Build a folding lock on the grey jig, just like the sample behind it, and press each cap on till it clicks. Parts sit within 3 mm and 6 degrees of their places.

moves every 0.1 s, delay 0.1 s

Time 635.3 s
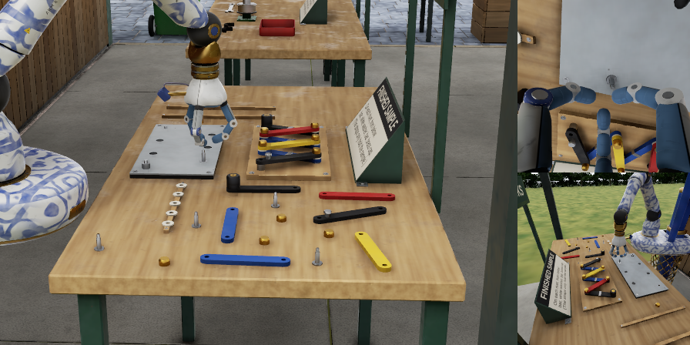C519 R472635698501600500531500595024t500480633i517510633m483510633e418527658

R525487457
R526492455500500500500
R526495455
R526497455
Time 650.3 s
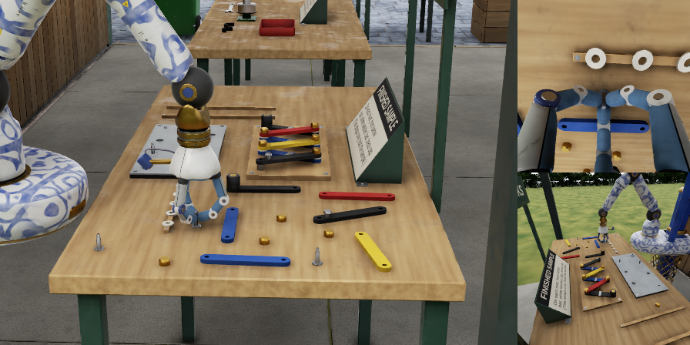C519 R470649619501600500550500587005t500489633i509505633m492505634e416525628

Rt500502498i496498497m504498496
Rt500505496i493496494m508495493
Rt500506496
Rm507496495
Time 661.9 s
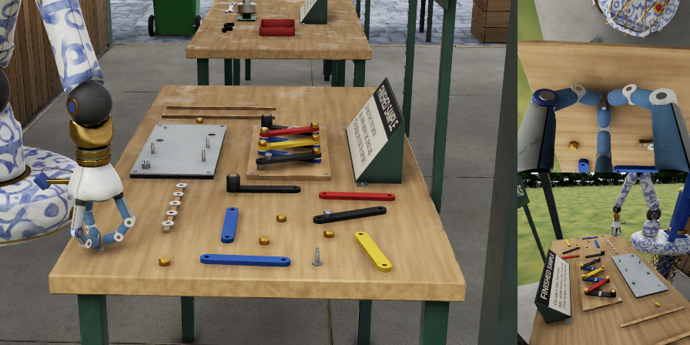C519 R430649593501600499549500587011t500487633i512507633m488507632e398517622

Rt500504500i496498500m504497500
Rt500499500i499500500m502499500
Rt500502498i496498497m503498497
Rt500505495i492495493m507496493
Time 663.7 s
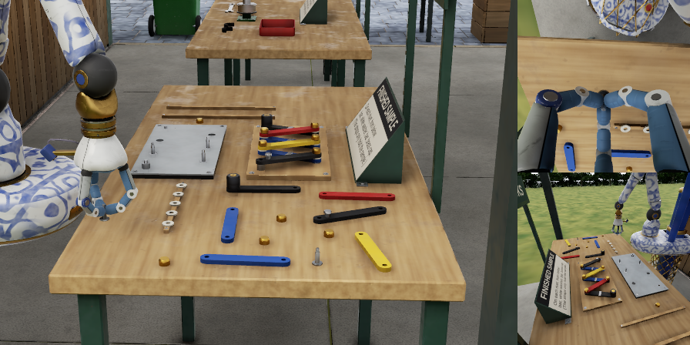C519 R431639607501600499549501587003t500491632i508505632m491505631e389512631

R515492550
R516494551
R514495552
R511495553
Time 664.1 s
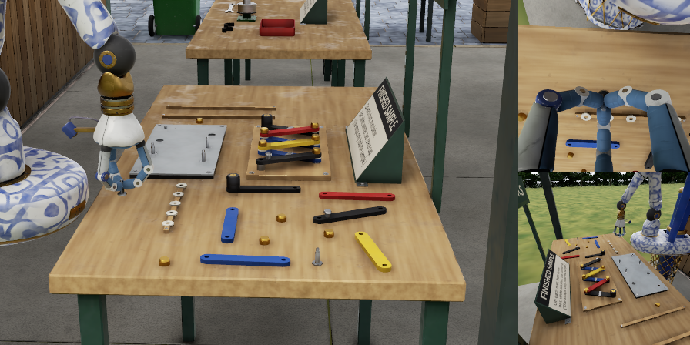C519 R436636629501600498550501587003t500491632i508505632m491505631e385511638

R508496553
R504496554
R501497554
R496497554
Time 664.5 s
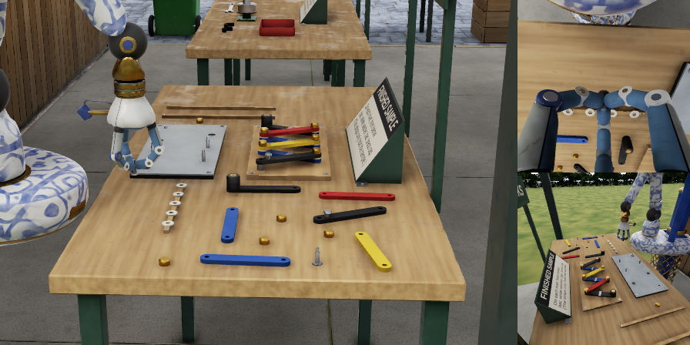C519 R437634655501600499550501587003t500491632i508505632m491505631e385510644

R494498554
R498498555
R502499555
R505500555
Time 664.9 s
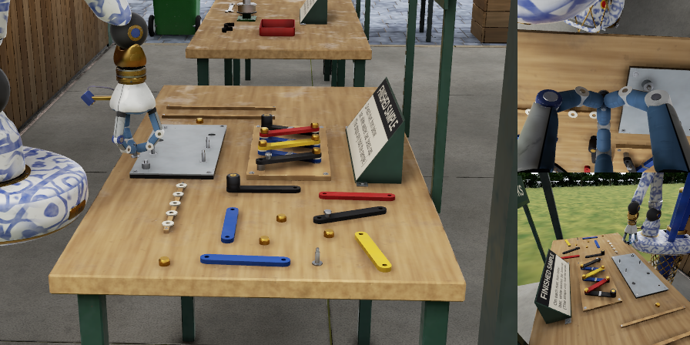C519 R435633679501600499550501587003t500491632i508505632m491505631e388511649

R506500555
R506501554
R506501554
R507501554
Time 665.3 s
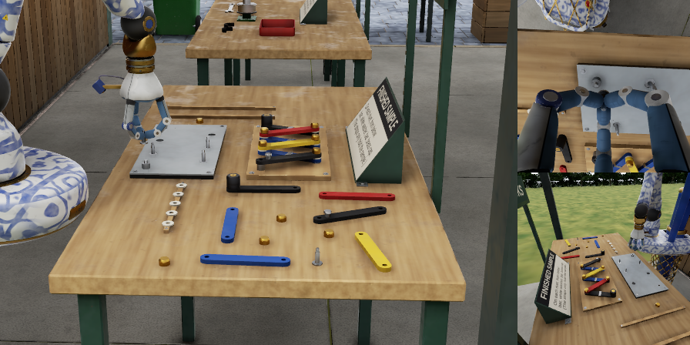C519 R436633699501600499550500587003t500491632i508505632m491505631e394514656

R506502554
R506504553
R506504551
R505505547
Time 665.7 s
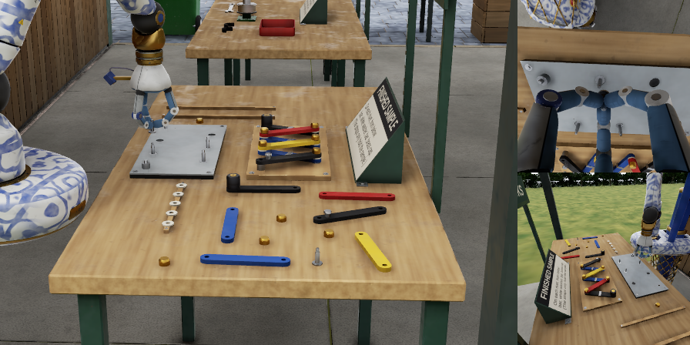C519 R438634723500600499550500587003t500491632i508505632m491505631e403521667

R504505541
R503506533
R503507525
R502508517
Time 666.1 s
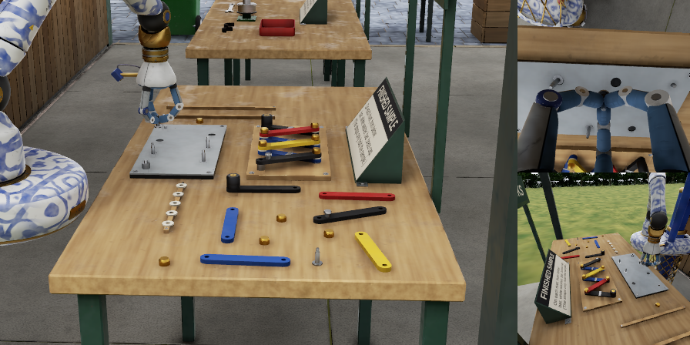C519 R439637739500600500550500587003t500491632i508505632m491505631e408528678

R502507510
R501504504
R500501501501500499500
hold
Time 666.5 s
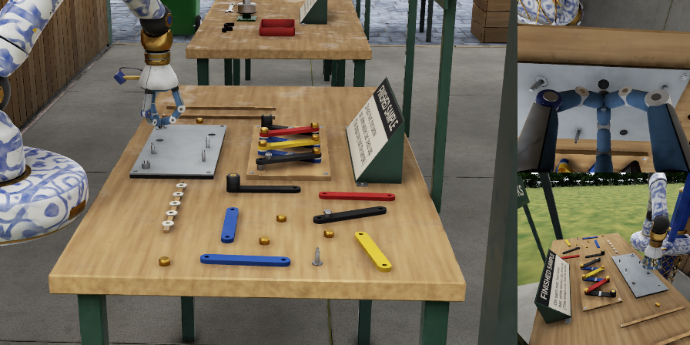C519 R439639743501600500550499587003t500491632i508505632m491505631e409532682

hold
R499504499
R499508499i492494493
R499509499501500501500
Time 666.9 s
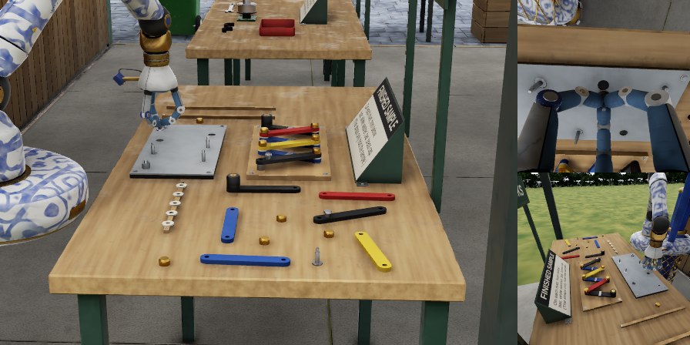C519 R439641743501600501550499587003t500491632i508505632m491505631e409532683

R499509499
R500508499500500500500
R500507500
R500505500
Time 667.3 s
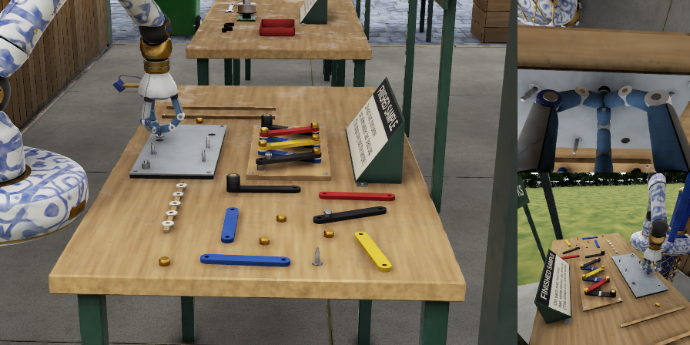C519 R439645743500600501550499587003t500491632i508504632m492505631e410533684

R500504500
R500505500
R500505500
R500503500
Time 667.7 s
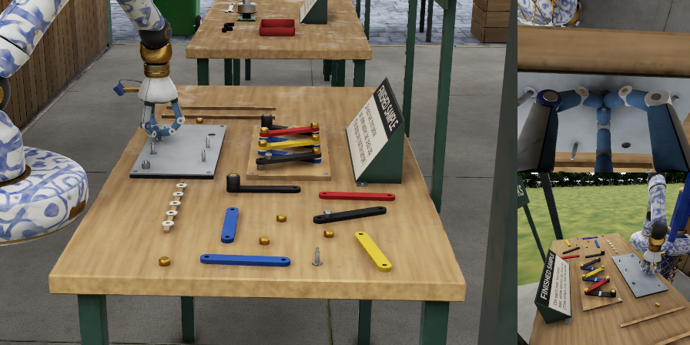C519 R439647743500600501550499587003t500491632i508504632m492505631e411534684

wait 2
Rt500503498i495497497m505497497
Rt500501500i499500500m501500500
Rt500499500i501500500m499500500
Rt500498500i502501500m498501500
Rt500497500
Rt500497500i502501500m498501500
Rt500493500i506504500m494504500
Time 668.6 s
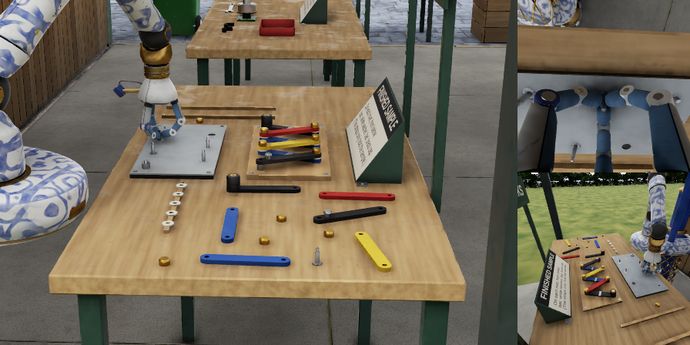C519 R439647743500600501550499587008t500488632i510506632m490506632e411535684

hold
Rm495503501
Rt500498501i503502501
hold
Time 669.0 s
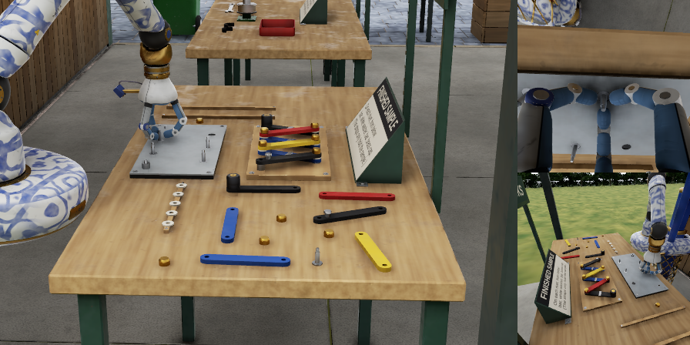C519 R439647743500600501550499587021t500482632i516509632m484510632e411535684

hold
R500491500t500499500
R500481499
R503473493
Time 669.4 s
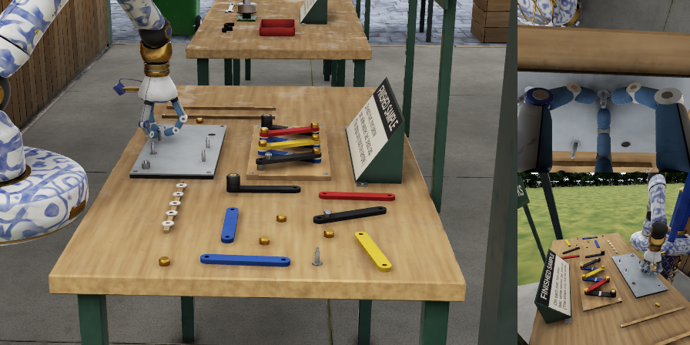C519 R439644743500600501550499587022t500481633i517510633m484510632e411534684

R507472484
R513477471500501500500
R519484459
R522489452499501499500
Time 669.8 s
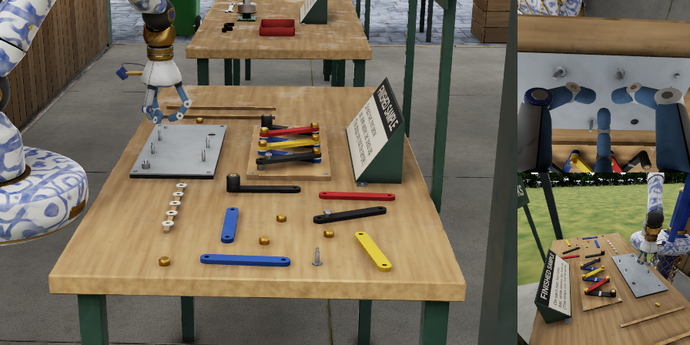C519 R445633731501600502550498586023t500480633i517510633m484510632e408526673

R522492451
R522494451499501499500
R522495451
R522495451499501499500
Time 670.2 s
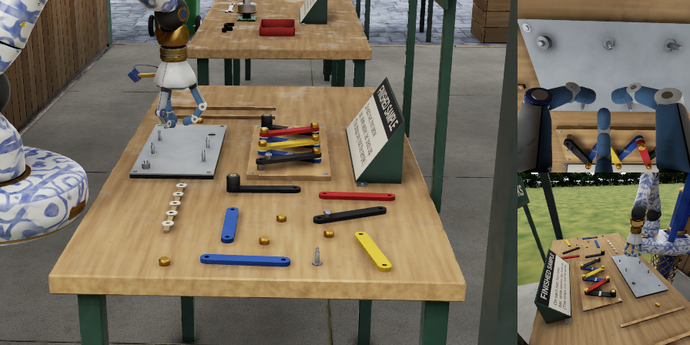C519 R455631710503600501551498586023t500480633i517510633m484510632e407521662

R523496451499501498500
R523497450
R522497450500501499500
R522498451500501498500
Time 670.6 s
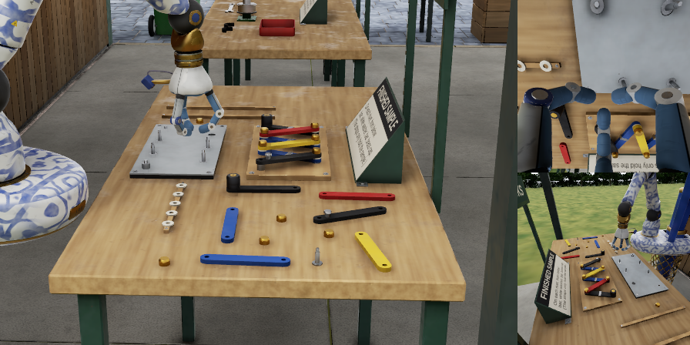C519 R466629689505600501552497585023t500480633i517510633m484510632e407519653

R522498451499501498500
R523499451499501499500
R523499451499501499500
R522499451499501498500
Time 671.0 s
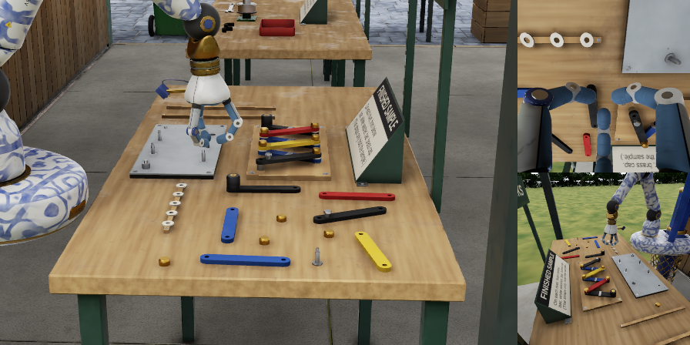C519 R477629668507600500553496585023t500480633i517510633m484510632e410520645

R522500451499501498500e507504487
R523501450500502498500
R523501451
R522501451499501498500
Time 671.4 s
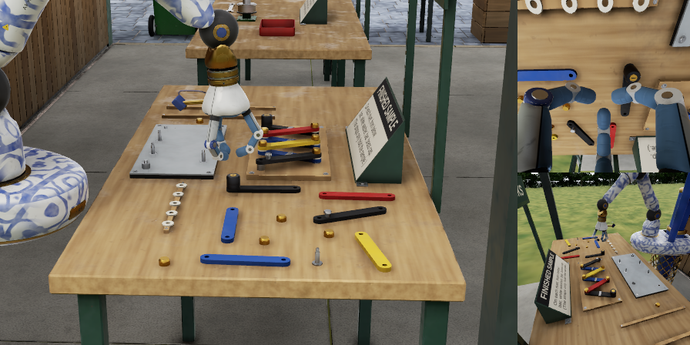C519 R488629647509600500555495583023t500480633i517510633m484510632e414523638

R522501451499501498500
R522502451499501498500
R522503450499501498500
R523503451499501498500
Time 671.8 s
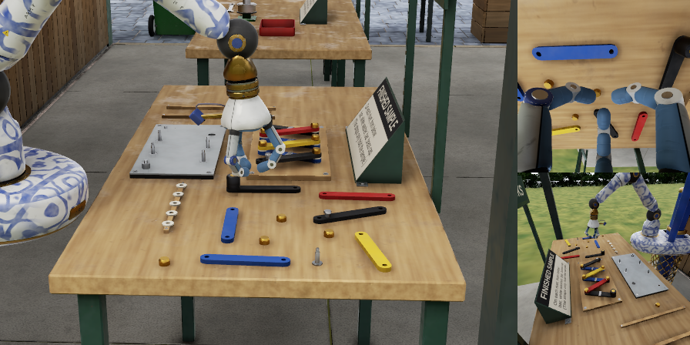C519 R497629629511599499556495583023t500480633i517510633m484510632e419526632

R523503451500501498500
R522504451500501498500
R522505451499501498500
R522506452499501498500
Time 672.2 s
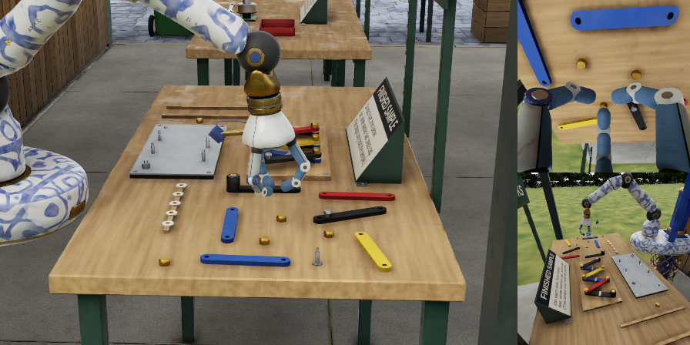C519 R507631607513599499557493582023t500480633i517510633m484510632e426535622

R522508453499501498500
R520509457
R518509463499501498500
R514509470
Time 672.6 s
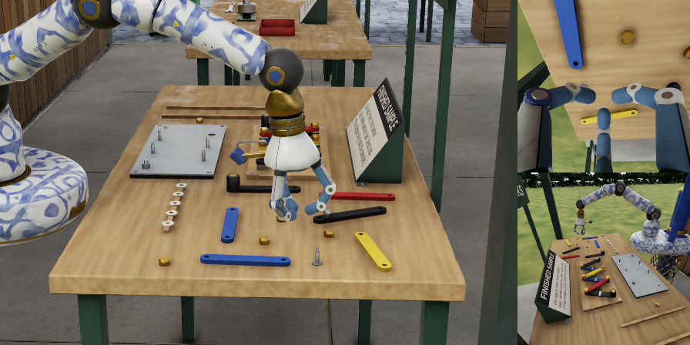C519 R518635586514599498558493581023t500480633i517510633m484510632e435551611

R511510477
R507511484500500499500
R504510491
R502505496
